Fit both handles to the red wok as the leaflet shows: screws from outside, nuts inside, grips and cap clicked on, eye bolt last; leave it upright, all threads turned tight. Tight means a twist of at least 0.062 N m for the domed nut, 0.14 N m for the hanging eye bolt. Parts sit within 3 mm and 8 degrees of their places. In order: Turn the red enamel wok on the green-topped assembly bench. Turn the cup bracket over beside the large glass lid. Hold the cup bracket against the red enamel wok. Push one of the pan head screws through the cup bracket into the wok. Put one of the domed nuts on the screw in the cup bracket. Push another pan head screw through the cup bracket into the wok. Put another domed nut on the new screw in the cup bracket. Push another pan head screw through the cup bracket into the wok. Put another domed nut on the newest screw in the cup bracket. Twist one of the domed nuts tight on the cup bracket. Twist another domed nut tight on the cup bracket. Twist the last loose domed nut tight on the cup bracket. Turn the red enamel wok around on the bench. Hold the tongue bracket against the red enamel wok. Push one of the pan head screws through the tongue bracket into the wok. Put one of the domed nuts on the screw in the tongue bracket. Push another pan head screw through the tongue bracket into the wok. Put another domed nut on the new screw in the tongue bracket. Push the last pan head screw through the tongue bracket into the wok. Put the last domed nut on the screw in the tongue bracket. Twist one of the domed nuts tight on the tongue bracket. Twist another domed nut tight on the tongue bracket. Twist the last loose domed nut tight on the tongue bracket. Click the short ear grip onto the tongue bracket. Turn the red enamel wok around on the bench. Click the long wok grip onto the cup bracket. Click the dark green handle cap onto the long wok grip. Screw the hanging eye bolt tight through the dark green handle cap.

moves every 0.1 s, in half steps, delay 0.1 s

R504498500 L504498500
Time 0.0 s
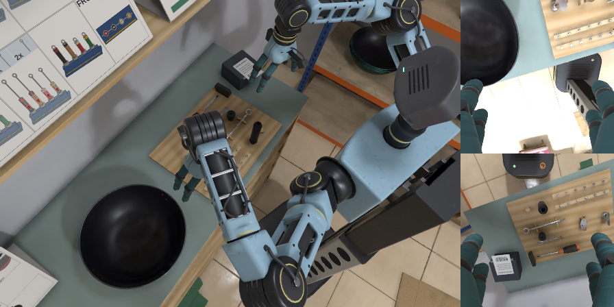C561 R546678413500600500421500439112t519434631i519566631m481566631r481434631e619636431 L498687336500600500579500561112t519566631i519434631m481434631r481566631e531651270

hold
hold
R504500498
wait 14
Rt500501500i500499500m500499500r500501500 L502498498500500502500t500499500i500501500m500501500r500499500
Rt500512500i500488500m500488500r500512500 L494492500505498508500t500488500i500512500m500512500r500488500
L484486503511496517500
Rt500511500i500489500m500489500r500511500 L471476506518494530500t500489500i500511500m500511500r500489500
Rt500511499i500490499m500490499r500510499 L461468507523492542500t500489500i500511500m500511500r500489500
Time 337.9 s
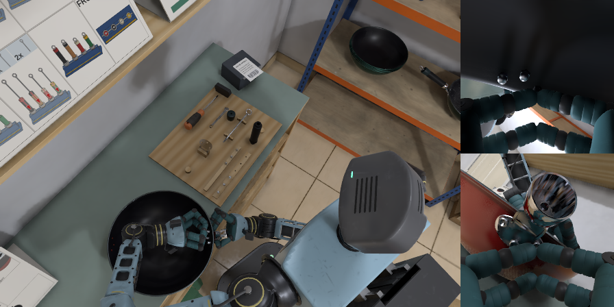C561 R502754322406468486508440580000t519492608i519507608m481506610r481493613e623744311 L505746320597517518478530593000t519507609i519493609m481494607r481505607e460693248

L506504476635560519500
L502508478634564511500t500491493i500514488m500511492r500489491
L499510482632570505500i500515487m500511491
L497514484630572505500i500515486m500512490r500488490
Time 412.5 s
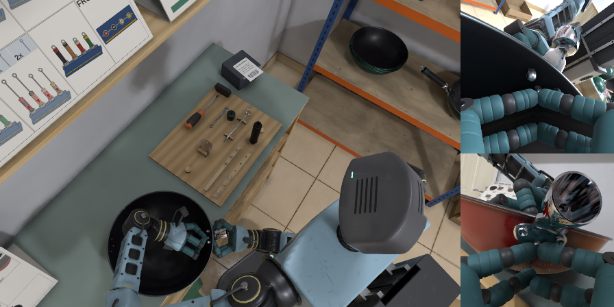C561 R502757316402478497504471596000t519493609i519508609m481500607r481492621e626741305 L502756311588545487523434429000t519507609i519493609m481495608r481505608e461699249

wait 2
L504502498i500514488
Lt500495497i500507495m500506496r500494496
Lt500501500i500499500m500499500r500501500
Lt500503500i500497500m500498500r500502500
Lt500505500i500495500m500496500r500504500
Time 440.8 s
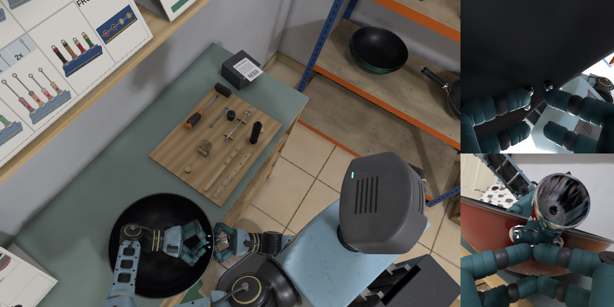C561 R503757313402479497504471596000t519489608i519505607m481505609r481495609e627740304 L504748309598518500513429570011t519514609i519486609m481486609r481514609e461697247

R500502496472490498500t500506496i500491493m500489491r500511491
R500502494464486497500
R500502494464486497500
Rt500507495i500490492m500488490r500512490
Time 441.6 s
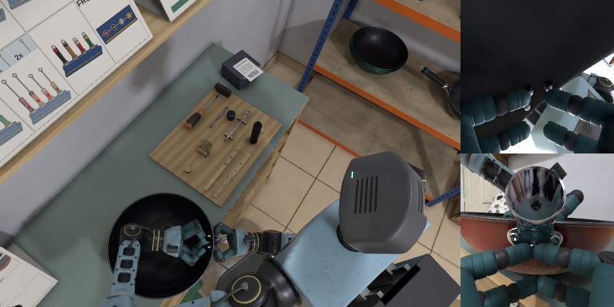C561 R503757312402480493495493600000t519489608i519504607m481505608r481495608e628742308 L504748309598518500513429570011t519514609i519486609m481486609r481514609e461697247

hold
R502498498494498502500t500509493i500487488m500485487r500515487
R502500498486494501500
R502500498486494499500t500510493i500486487m500484486r500516486
Rt500510492i500485486m500483485r500516485
R504498498496498500500
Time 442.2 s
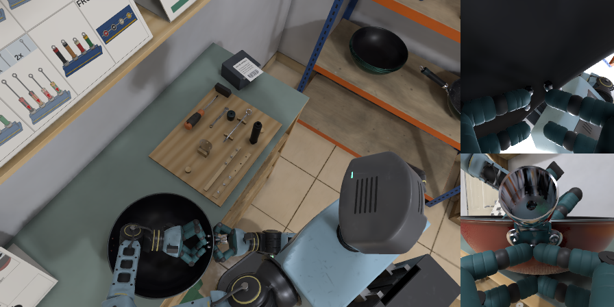C561 R503757311402479492493498600000t519489608i519504607m481505609r481495608e628743309 L504748309598518500513429570011t519514609i519486609m481486609r481514609e461697247

Rt500511491i500485485m500483483r500517484
hold
Rt500512491i500484484m500482482r500518483
hold
Rt500512490i500483483m500481481r500518482
R502498500t500513490i500483482r500519481
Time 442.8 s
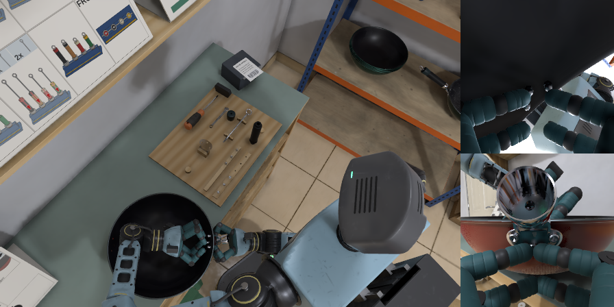C561 R503757311402479492492500600000t519489608i519504607m481505609r481496608e628743310 L504748309598518500513429570011t519514609i519486609m481486609r481514609e461697247

R502498500498500500500t500513489i500482481m500480479r500519480
R502498500494498500500
R502500498490496499500i500481480m500480478r500520479
hold
Rt500514488i500481479m500479477r500520478
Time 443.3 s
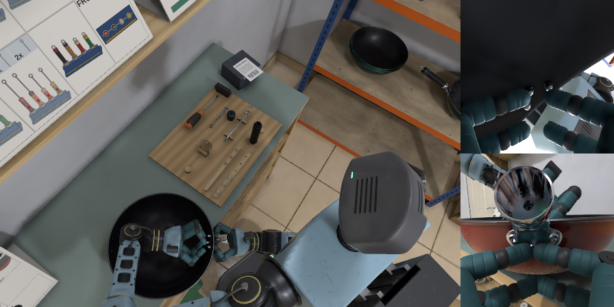C561 R503757311403479491491503600000t519489608i519504607m481505608r481496608e628743310 L504748309598518500513429570011t519514609i519486609m481486609r481514609e461697247

hold
R502498500498500500500t500515487i500480477m500479476r500521476
hold
Rt500515486i500480476m500478475r500522475
hold
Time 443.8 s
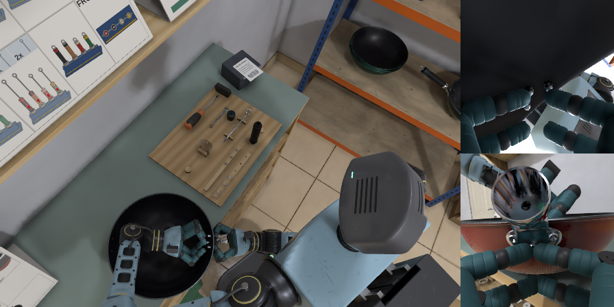C561 R503757311403480491490504599000t519489608i519504607m481505608r481496608e628743311 L504748309598518500513429570011t519514609i519486609m481486609r481514609e461697247

Rt500516485i500479474m500478473r500522474
R502498498496498500500
R502498498492496499500i500479473m500477472r500523473
R502498496490496499500
Re501504512
hold
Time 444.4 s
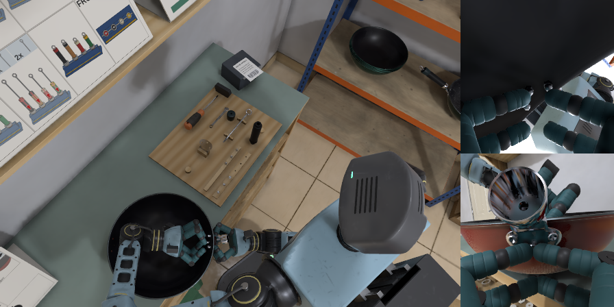C561 R503757311403480491489507599000t519489608i519504607m481505608r481496608e629743311 L504748309598518500513429570011t519514609i519486609m481486609r481514609e461697247

hold
hold
hold
L502498494478500498500
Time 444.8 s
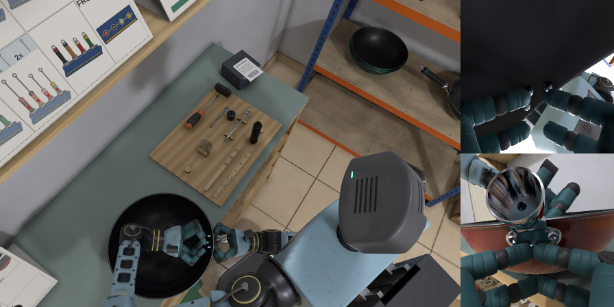C561 R503757311403480490488509599000t519489608i519504607m481505608r481496608e629744312 L504748309598518500513429570011t519514609i519486609m481486609r481514609e461697247

L503496492456500498500
L504494496428492498500
L506494504409484503500
L507494511399478504500
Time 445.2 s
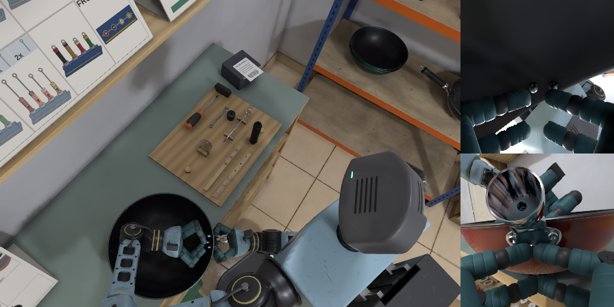C561 R503757311403479490488509599000t519489608i519504607m481505608r481496608e629744312 L504748308599516497511449585012t519514609i519486609m481486609r481514609e461697247

L509496515399478504500
L507498513428482502500
L505498506458490501500
hold
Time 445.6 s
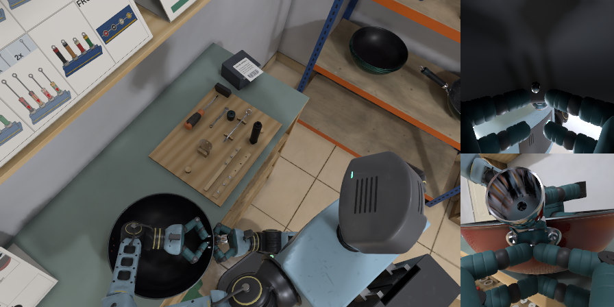C561 R503757311403479490488509599000t519489608i519504607m481505608r481496608e629744312 L505748310599517500501493600012t519514609i519486609m481486609r481514609e461696248

hold
hold
hold
Ri500478472m500477471r500523472 L506500500502500502500
L508502499
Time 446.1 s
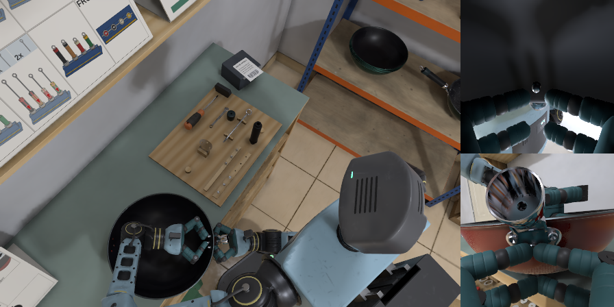C561 R503757311403479490488509599000t519489608i519504607m481505608r481496608e629744312 L505747311599517500499500600012t519514609i519486609m481486609r481514609e461696248

L510502499
L510502499
L508500499
hold
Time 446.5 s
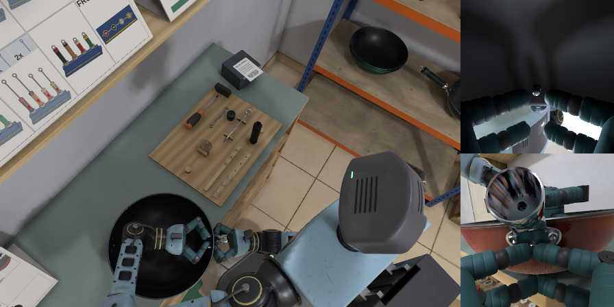C561 R503757311403479490488509599000t519489608i519504607m481505608r481496608e629744312 L506748311598518501499500600012t519514609i519486609m481486609r481514609e461696247

hold
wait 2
Lt500495500i500505500m500505500r500495500
hold
Lt500495500i500505500r500495500
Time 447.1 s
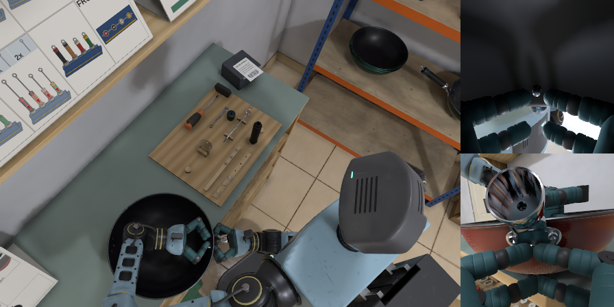C561 R503757311403479490488509599000t519489608i519504607m481505608r481496608e629744312 L506748310598518501499500600010t519513609i519487609m481486609r481513609e461696247

Lt500495500i500505500m500505500r500495500
Lt500495500i500505500m500505500r500495500
Li500501500m500505500r500495500
R502498500 Lt500499498i500503497m500501498r500498498
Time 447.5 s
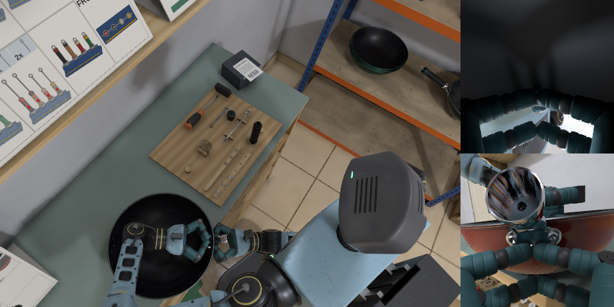C561 R503757311403479490488509599000t519489608i519504607m481505608r481496608e629744312 L506748310598518501499500600000t519507610i519492610m481492609r481507609e461696247

Lt500498497i500505496m500502497r500497497
Lt500496497i500507496m500504497r500496496
Lm500505497r500495497
Li500507496m500505497r500495497
hold
Lt500494496i500509494m500506496r500494496
Lt500495497i500507495m500505497r500495497
Rt500509493i500486487m500486487r500514487
Rt500501500i500501500m500499500r500499500
Rt500498500i500502500m500502500r500498500
Rt500495500i500505500m500504499r500496499
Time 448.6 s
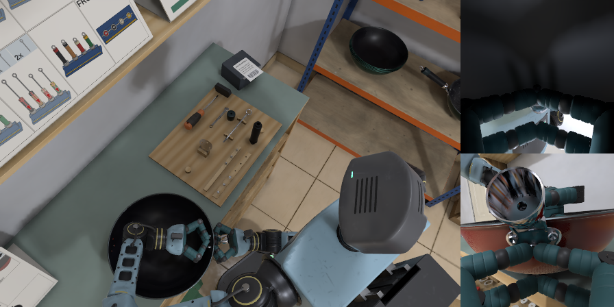C561 R503757311403479490488509599000t519489608i519505608m481506609r481494609e629744312 L506748311598518501499500600000t519507610i519492610m481494608r481505609e461696247

Rm500504499r500497499
Ri500505500m500504499r500497499
Rt500500501i500505501m500505500r500495500
Rt500501501
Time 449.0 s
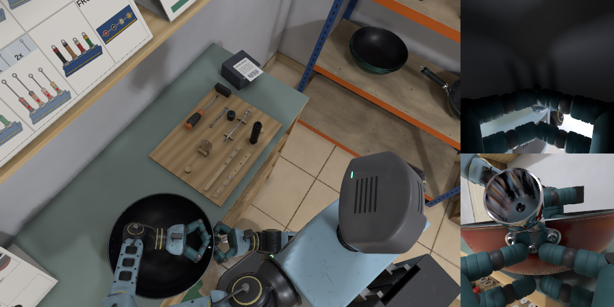C561 R503757311403479490488509599009t519485608i519510608m481510608r481491608e629744313 L506748310598518501499500600000t519507610i519492610m481494608r481505609e461696247

hold
hold
Rt500501500
Ri500501500
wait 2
R504500498
R506500498502500500500
R506500498514506501500
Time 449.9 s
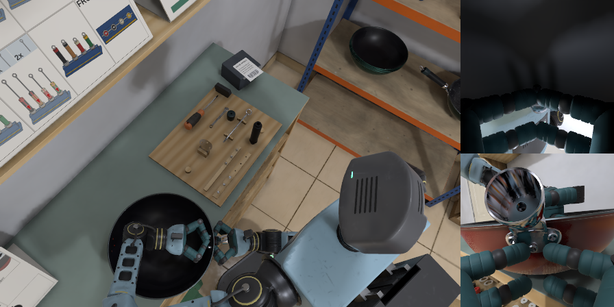C561 R503757311403480490488509599010t519487608i519513608m481513609r481487608e629744312 L506748311598518501499500600000t519507610i519492610m481494608r481505609e461696247

R506500498528510500500
R504500500538516501500i500501501r500499501
R504500504544518500500
R504498506544518500500t500499501
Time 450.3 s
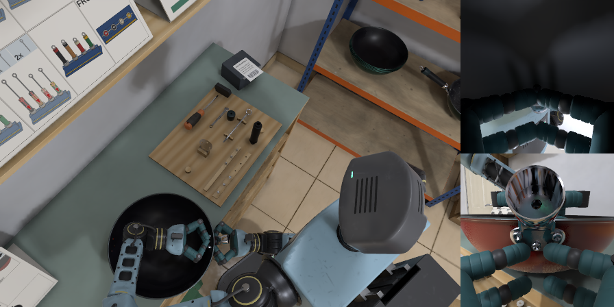C561 R503758311402480492493498600010t519487608i519513608m481513609r481487608e629743310 L506748311598518501499500600000t519507610i519492610m481494608r481505609e461696247

R504498506542516499500m500501500
R502496504528512500500
R502498502
R502498502506504500500
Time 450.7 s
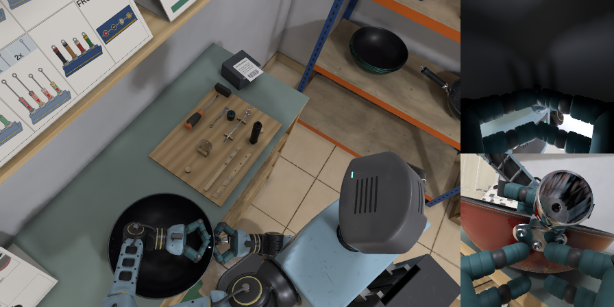C561 R503758312402482497502474597012t519486609i519514609m481514609r481486609e629740304 L506748310598518501499500600000t519507610i519492610m481494608r481505609e461696247

hold
hold
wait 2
Rt500505500i500496501m500495500r500505500
R502498498
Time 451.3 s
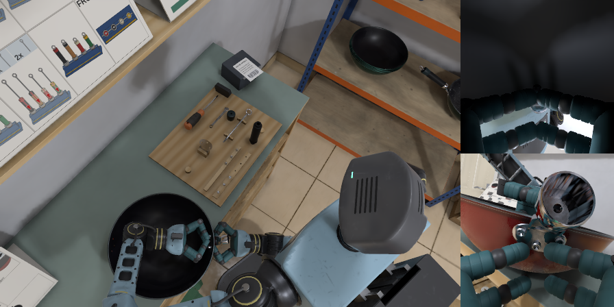C561 R503757312402482498503473596012t519486609i519514609m481514609r481486609e628740303 L506748311598518501499500600000t519507610i519492610m481494608r481505609e461696247

Rt500505500i500495500r500505500
Rt500505500i500495500m500495500r500505500
Rt500505500i500495500m500495500r500505500
Rt500501500i500495500m500495500
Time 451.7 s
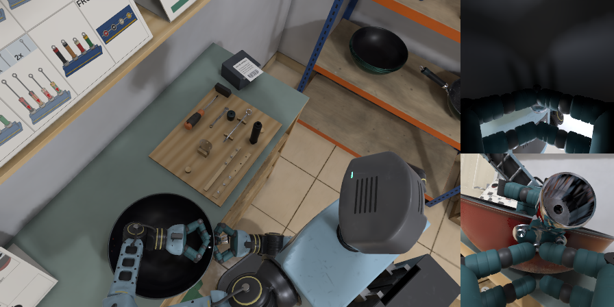C561 R503757312402482498503473596001t519492609i519509609m481509609r481492609e628740303 L506748311598518501499500600000t519507610i519492610m481494608r481505609e461696247

Rt500503497i500495496m500497497r500504497
Ri500495495m500497496r500504496
Rt500506496i500493495m500495496r500506495
Ri500493495m500494496r500506496
hold
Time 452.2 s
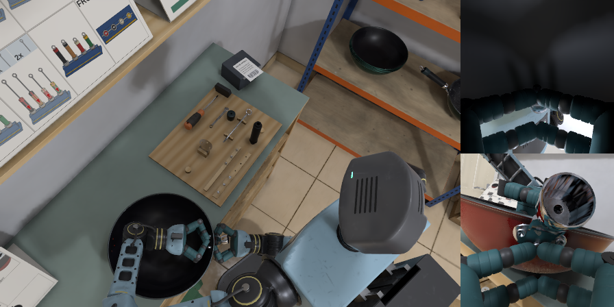C561 R503757312402481498503473596000t519492609i519508609m481507608r481494608e628740303 L506748310598518501499500600000t519507610i519492610m481494608r481505609e461696247

Rt500507496i500491494m500494496r500507496
hold
Rt500507495i500490493m500493495r500508494
Rt500508494i500489491m500492494
hold
Ri500488490m500491493r500509492
hold
Rt500509492i500487489m500490492r500510491
hold
Rt500510492i500486488m500489491r500511491
hold
Rt500510491i500485487m500488490r500512490
R502498500498498500500
R502500498488494499500t500511491i500484486m500487490r500513489
R502500496476490500500
R502500494466486501500t500512490i500483485m500486489r500514488
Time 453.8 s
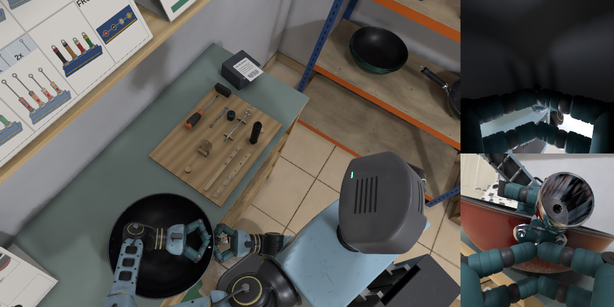C561 R504757312402482497502476597000t519493610i519508610m481505608r481496608e629740304 L506748311598518501499500600000t519507610i519492610m481494608r481505609e461696247

R502500494464486501500t500512489i500482484m500486487r500514487
R502500494472488500500
Rt500513489i500482483m500485487r500515486
hold
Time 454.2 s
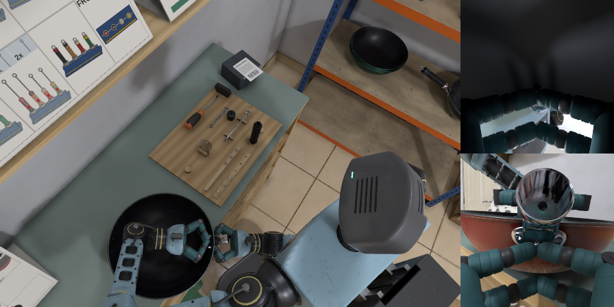C561 R504757311402481494495492600000t519493610i519508610m481505608r481495608e629742307 L506748311598518501499500600000t519507610i519492610m481494608r481505609e461696247

Rt500513488i500481482m500485486r500516485
Ri500480481m500484485r500516484
Rt500514487i500480480m500484484
Rr500517483
R502498500496498500500
R502498498490496501500t500515486i500479479m500483483r500518482 Li500508494
R502498498486494501500i500479478m500482482r500518481
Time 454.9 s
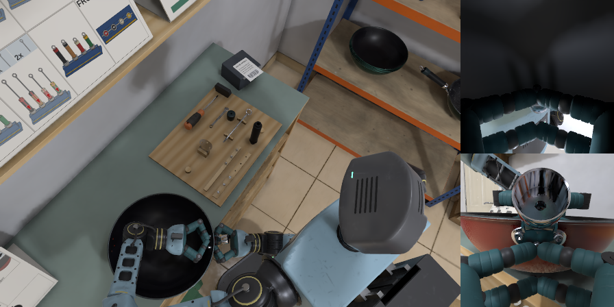C561 R504757311402481493494495600000t519493610i519508610m481505607r481496608e629742308 L506748310598518501499500600000t519507610i519492610m481494608r481505609e461696247

hold
Rt500516485i500478477m500482481r500519480
hold
Rt500516484i500477475m500481480r500519479
